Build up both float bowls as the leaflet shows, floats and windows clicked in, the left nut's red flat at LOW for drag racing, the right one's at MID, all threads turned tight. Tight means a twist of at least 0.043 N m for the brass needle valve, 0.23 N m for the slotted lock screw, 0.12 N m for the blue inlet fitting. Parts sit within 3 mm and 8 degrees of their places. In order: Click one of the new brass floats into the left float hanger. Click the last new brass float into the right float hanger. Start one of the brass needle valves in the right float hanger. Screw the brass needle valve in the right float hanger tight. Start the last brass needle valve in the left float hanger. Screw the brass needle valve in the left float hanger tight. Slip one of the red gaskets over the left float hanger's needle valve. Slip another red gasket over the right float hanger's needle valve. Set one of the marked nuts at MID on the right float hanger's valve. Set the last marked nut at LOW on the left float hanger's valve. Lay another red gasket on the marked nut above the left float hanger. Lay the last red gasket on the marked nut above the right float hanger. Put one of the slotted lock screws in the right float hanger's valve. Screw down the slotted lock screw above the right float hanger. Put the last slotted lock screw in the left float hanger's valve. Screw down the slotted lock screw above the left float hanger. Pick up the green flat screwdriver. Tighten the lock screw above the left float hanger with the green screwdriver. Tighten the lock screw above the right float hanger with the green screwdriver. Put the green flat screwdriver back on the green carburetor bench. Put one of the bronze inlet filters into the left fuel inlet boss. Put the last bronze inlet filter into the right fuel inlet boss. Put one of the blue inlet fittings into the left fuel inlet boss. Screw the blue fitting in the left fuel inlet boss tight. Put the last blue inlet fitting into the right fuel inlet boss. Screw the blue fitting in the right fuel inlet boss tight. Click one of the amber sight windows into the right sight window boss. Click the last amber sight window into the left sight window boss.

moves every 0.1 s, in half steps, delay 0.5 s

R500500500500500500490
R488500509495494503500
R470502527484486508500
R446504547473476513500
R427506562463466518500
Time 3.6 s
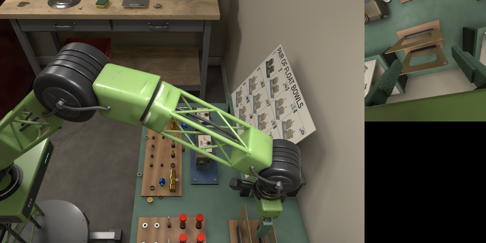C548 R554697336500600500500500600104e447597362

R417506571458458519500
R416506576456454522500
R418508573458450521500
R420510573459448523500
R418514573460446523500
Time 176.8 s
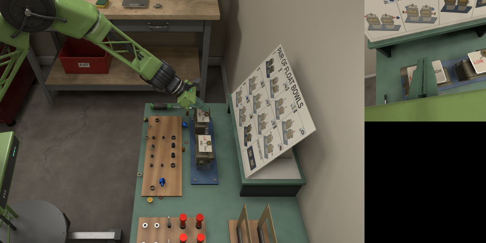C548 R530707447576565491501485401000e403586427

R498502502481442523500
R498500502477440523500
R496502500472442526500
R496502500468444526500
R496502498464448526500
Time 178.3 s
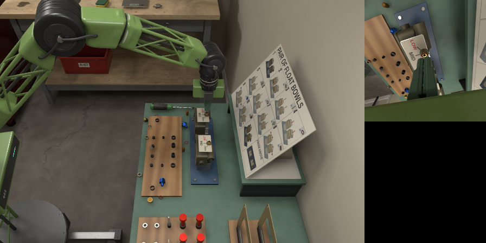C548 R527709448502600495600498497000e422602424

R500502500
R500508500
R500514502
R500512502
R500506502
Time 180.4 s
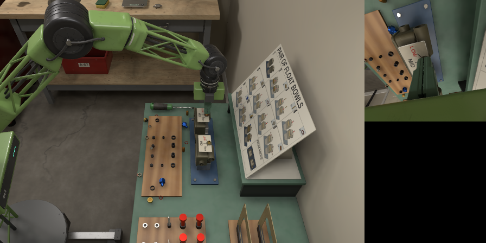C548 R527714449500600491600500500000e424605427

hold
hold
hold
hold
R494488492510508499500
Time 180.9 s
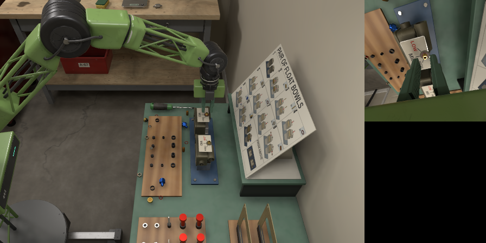C548 R527711448500600491600500500020e423604426

R487480481522518499500
R478484463536532496500
R473496456546544493500
R467498448548554493500
R469496448546558491500
R470498446542562491500
R468498442536564494500
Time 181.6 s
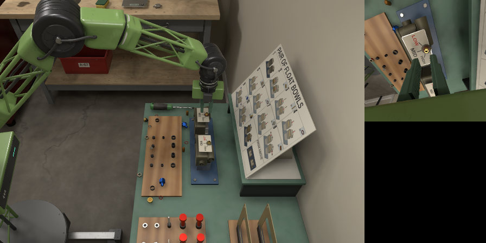C548 R525708446500600499600499494020e421601422

R468500442532566494500
R470502442526568494500
R470506442520568497500
R470510444516568499500
R472514442512566501500
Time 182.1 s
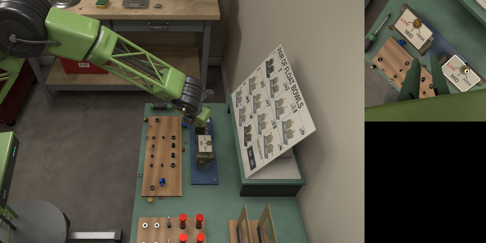C548 R516708431521590537580506441020e409586402

R470518444508566501500
R473522448506564504500
R473526450504562508500
R477528453501556508500
R480524463501546508500
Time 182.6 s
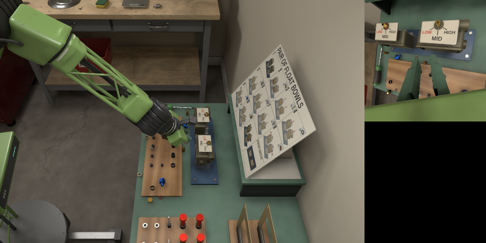C548 R508709415548581532528520406020e397577394

R482522469501540508500
R484522471501536508500
R482522471501538510500
R478526463501546514500
R473532458503554516500
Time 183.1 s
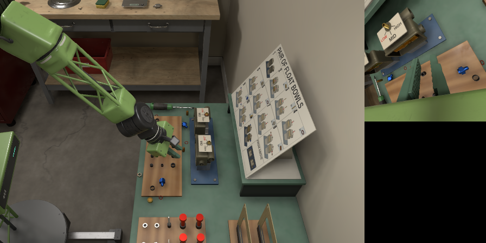C548 R500716400555583506472525407020e392574395

R471534456505560518500
R471534452505562520500
R469534452508564524500
R469534452512566525500
R471536458515560523500
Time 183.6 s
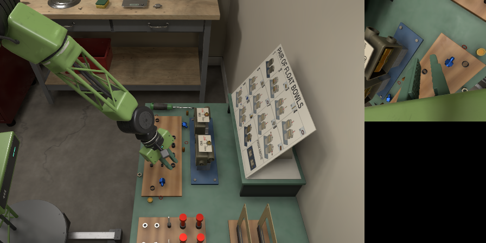C548 R495722391545588486435522427020e394575397

R476542461515552521500
R482542471511536515500
R493540482504516508500
R497526492500506502500
hold
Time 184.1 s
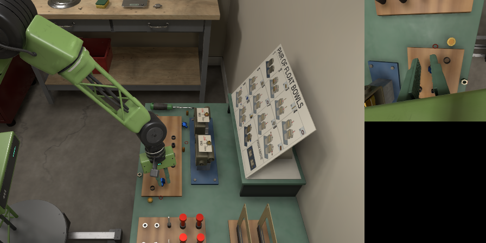C548 R486732378513596476403508479020e403581394

hold
hold
R500502500
R500510498496498500500
R500516496492498501500
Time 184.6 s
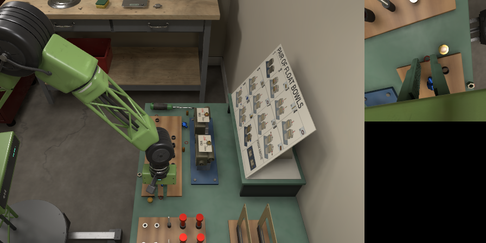C548 R483741372500598481400500502020e411588388

R500518496492500501500
R500514496494500500500
R500514498
R500514498
R500512496
R500512496
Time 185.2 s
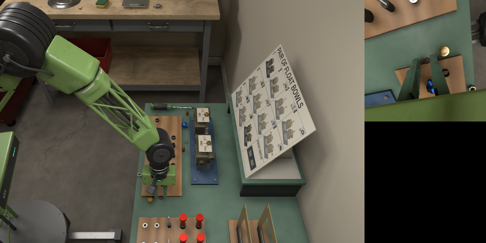C548 R483743372500598478400500501020e413589388

hold
R500502500
R500500500498500498497
R500500500
R500500500500500500500
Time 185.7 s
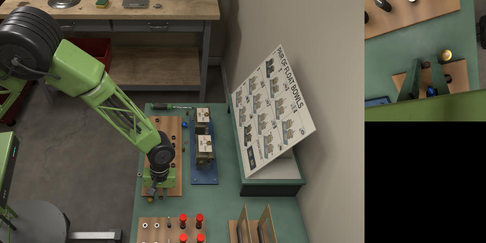C548 R482747371499597476400500501020e416592389

hold
R500500500500500500496
hold
hold
hold
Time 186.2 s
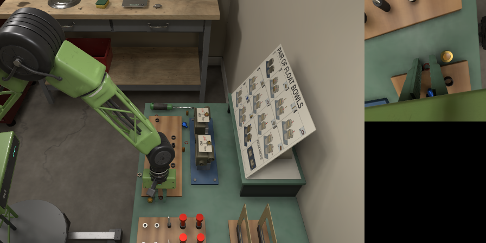C548 R482748371500597475400500501017e416592389

R504474504498498500500
R511446509496496500500
R528426524488490501500
R548418537478484501500
R557412546472484500500
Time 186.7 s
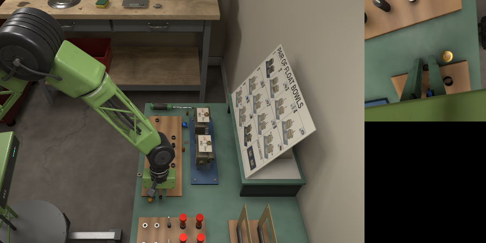C548 R482748371500597475400500501014e416592389

R559410548470484498500
R563414550468486498500
R568418554466488496500
R576432559464488494500
R580446565461490492500
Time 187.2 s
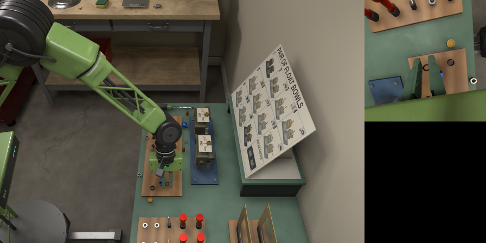C548 R490730377502593464400499492014e410587395

R584464567463492492500
R582476567465492490500
R572492558471494490500
R553506543477498491500
R529522520486498495500
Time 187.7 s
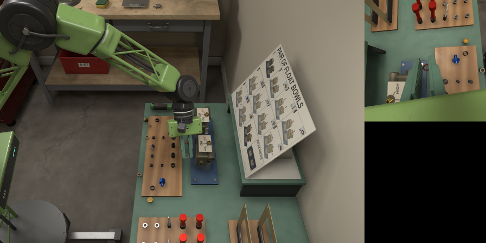C548 R509708392511577438402498480014e410589412

R511532509
R502520502
hold
hold
hold
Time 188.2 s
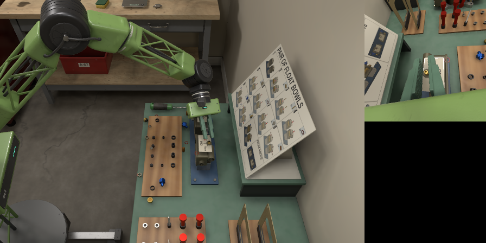C548 R527705407519558421403500477013e422603429

R500488500498488504500
R500478498495474510507
R496482496491456519500
R498494498488442525500
R496498498486436527500
R496498500486434529500
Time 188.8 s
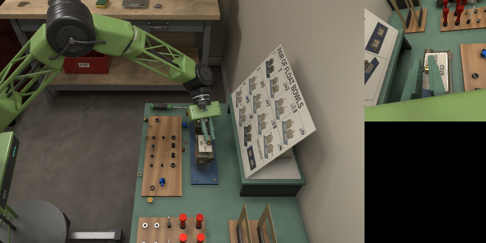C548 R528709408520557420403500476013e424607431

R496500500484434529500
R496500498484434527500
R496500498484434527500
R494498498484434527500
R494500500482434525500
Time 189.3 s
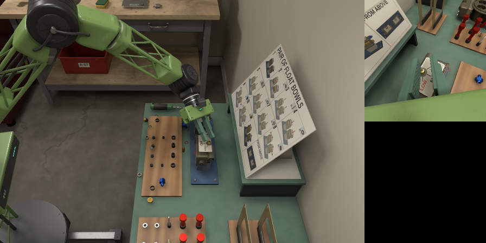C548 R527705407543555429425479438020e415596427

R494500498481434523500
R492500501481434523500
R492498501479434521500
R492500499479434519500
R494500498479434519500
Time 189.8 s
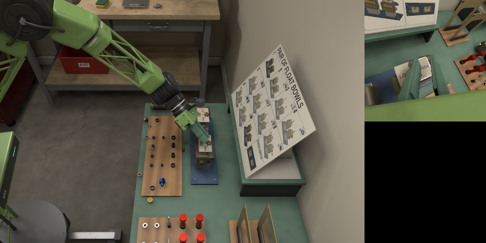C548 R526705407565561455484452414020e405585417

R494498496477432517500
R494498498477432515500
R492500499477434515500
R492500499475434516500
R494500498475432514500
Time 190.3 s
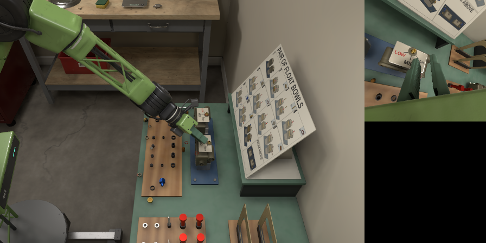C548 R524706407571569486546439436020e399579406

R494500496475432514500
R492500497475434514500
R490500497475434514500
R490500497473434514500
R490500497473434514500
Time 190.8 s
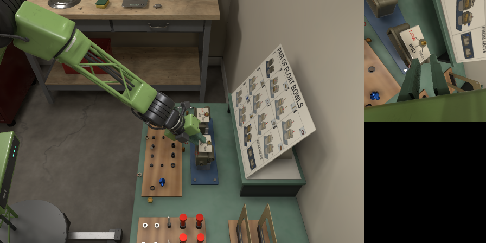C548 R521706407561579509579440487020e398577397

R488500497473436516500
R490502495473436518500
R490502495473436518500
R490502493473438520500
R490508493473444520500
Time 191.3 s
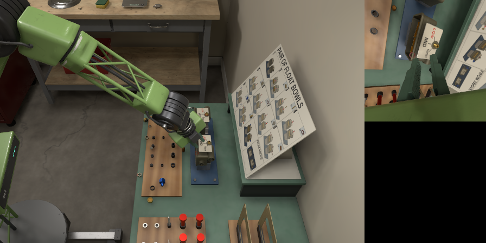C548 R518706406537591520570458558020e401580393

R494518494477454517500
R496526498485470513500
R498530500492486506500
R500520500
hold
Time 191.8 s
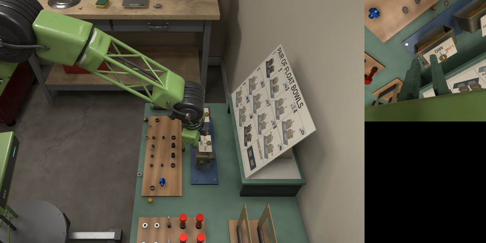C548 R514706404511599511524487596020e408585395

hold
R500502500
hold
hold
R500514498
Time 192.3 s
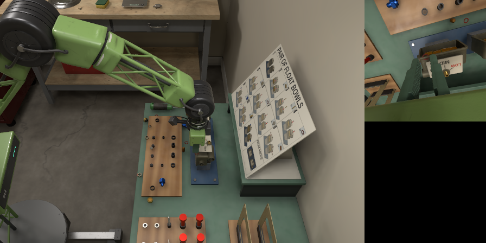C548 R513712403500600500499500600020e414590399

R500528498
R500530500
R498522500
R498514500
R500508500
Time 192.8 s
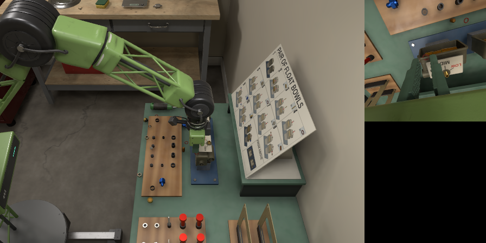C548 R513712403500600500500500600020e414590399

hold
R500502500
R500504500
hold
R502504500500500500497
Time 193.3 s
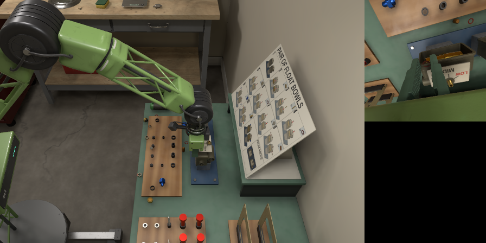C548 R513719403500600500500500600020e416592399

hold
hold
R500502500500500500497
hold
hold
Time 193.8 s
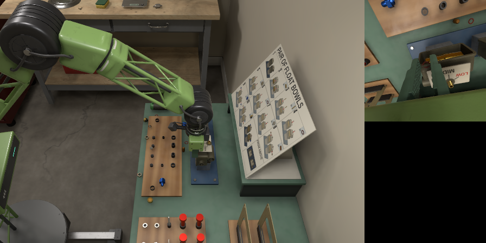C548 R513719403500600500500500600020e416593399

hold
hold
hold
R500502500500500500497
R500502500500500500496
R500502498500500500508
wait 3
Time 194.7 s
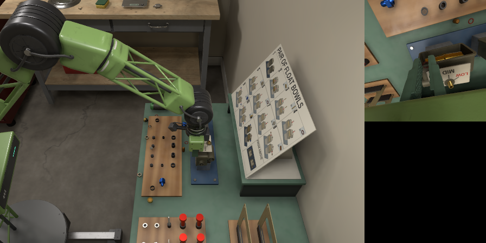C548 R513719403500600500500500600014e416593399

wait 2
R490480501
R488458507
R517448523
R557460538
R565482540
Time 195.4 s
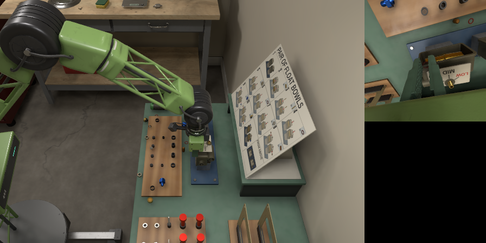C548 R513719403500600500500500600014e416593399

R552498533
R531516518
R512528507
R502518502
R500506500
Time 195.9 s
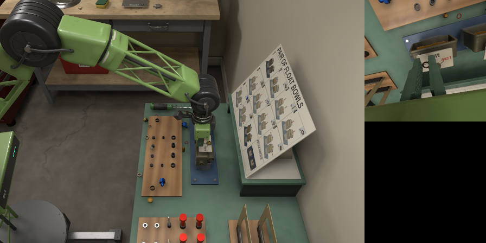C548 R519709409500600500500500600014e416592401

hold
hold
hold
hold
hold
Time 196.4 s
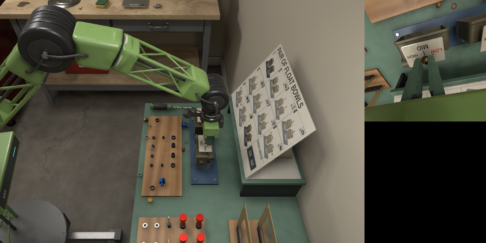C548 R525713413500600500500500600012e422598404

R506500502500500500488
R510500501
hold
R502500500
hold
R500504500
R500506500
R500504500
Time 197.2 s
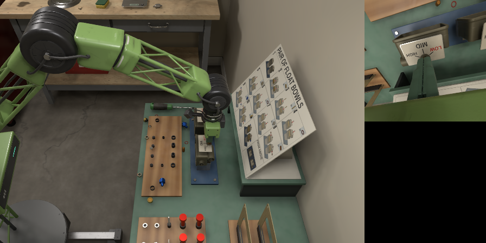C548 R526713413500600500500500600000e423599404

R498502500
R498502500
R498502500
R498504500
R496504502
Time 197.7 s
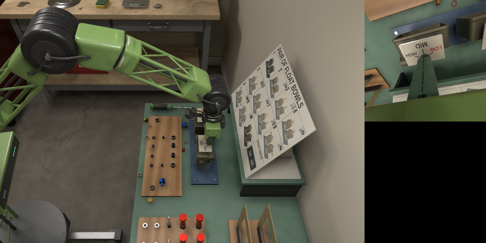C548 R526714413500600500500500600000e423599404

hold
R498502500
R498502500
hold
R498500500
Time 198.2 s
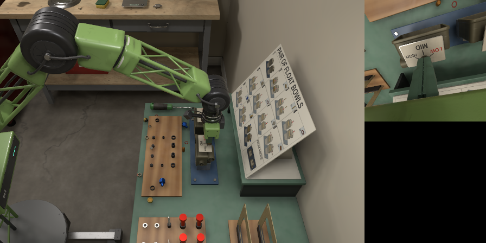C548 R526714413500600500500500600000e423599404

R498500500
hold
R500492500
R502486500500500500522
R502482500
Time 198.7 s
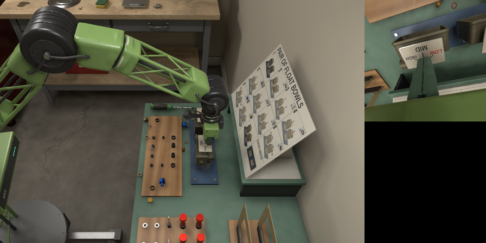C548 R525715413500600500500500600000e423599404

R504484500
R504490498
hold
hold
hold
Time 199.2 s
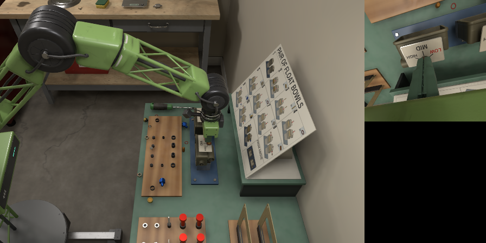C548 R525712413500600500500500600004e422598404

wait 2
R484488497
R461480492500500500503
R429484484500498498503
R404500478500496498500
R392506475500496498500
R390514475500498498500
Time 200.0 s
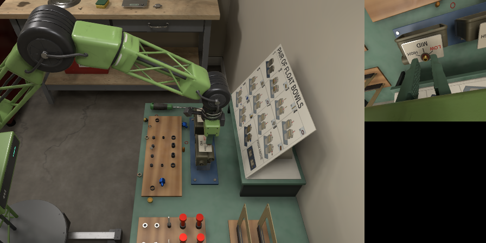C548 R526711413500600500500500600022e422598404

R392530477500498498500
R396542479500496500500
R405556480
R411568480500498504500
R413572479
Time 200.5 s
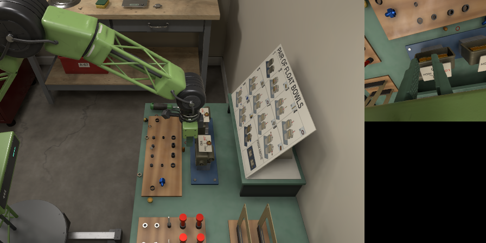C548 R505709408502600500497500600025e406584401

R417568481498498504500
R431564486498498504500
R451560489500498504500
R474550494500498502500
R490536499
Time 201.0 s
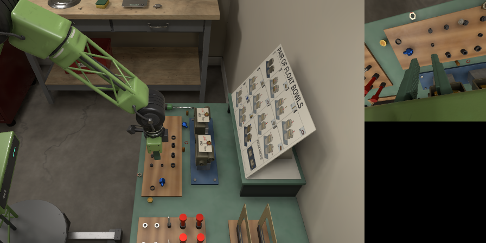C548 R477723402503600500495500600025e396576398

R498520500
hold
hold
hold
R500514502
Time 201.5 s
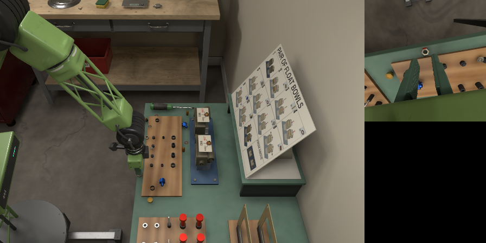C548 R461740398500600500493500600025e399578396

R500526502500498500500
R500526500
R498518500
R498516500
R500514500
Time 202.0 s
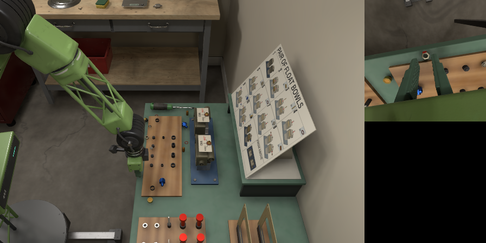C548 R461742398500600500493500600025e401580396

R500508500
hold
hold
R500500500500500500485
hold
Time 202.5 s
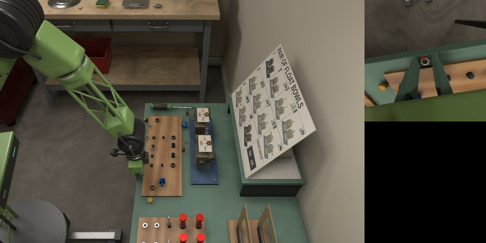C548 R460748398500600500492500600025e406583397

hold
hold
hold
R500500500500500500494
hold
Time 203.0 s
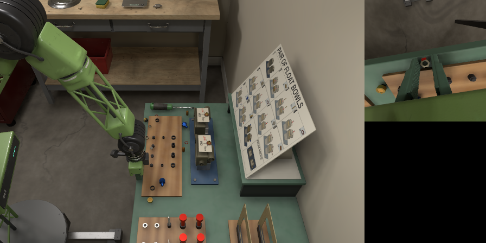C548 R460749398500600500492500600019e406584397

hold
R504478502
R512454503
R533436512
R558430522500500498500
R572428528
R580428525
R586438523
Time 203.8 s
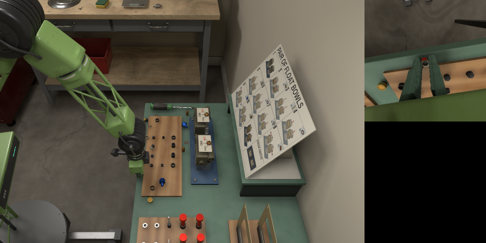C548 R461746399500600500492500600016e405583397

R589446520
R595452518
R597458516500502500500
R599462516
R599462514500502500500
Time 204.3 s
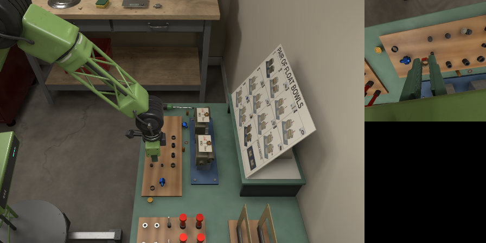C548 R479726405501600500492500600016e399579399

R597462514
R591468512500502500500
R575482511
R557502508
R532518504
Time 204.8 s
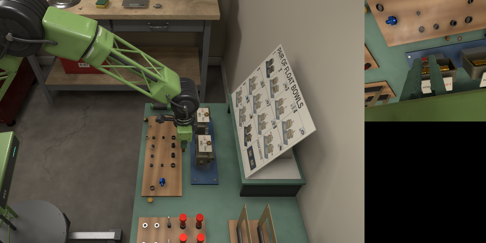C548 R506713410500600499493501600016e408585402

R512526499
R500516500
R500506500
hold
hold
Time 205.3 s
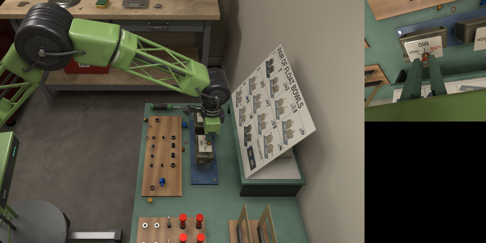C548 R526708413499600499494501600016e420597404

R498502500502500500500
R498504500504500504500
R498508500506500506500
R500512500
R500510500502500502500
R500510500
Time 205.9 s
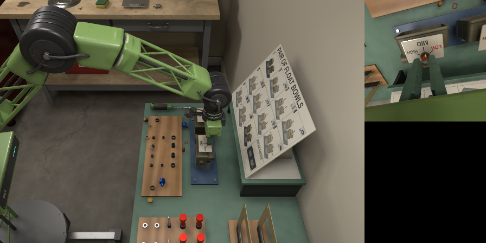C548 R526711413500600499494501600016e422599404

R500512500
R500510500
R500508500
R500500500
hold
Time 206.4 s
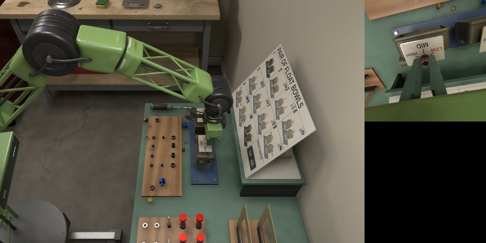C548 R526714413497600503494497600016e424601403

hold
hold
hold
hold
hold
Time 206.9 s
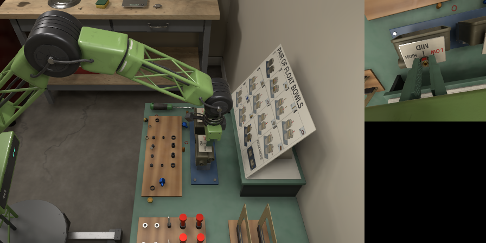C548 R526715413497600503494497600016e425601403

R500500500500500500510
R500500500500500500507
hold
hold
hold
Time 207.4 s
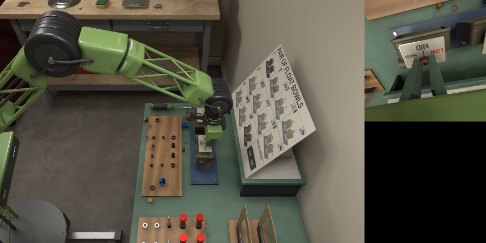C548 R526715413497600503494497600016e425601403

hold
R494478502
R480462507500496500500
R447480523500488498500
R416512539498482498500
R401524548498480498500
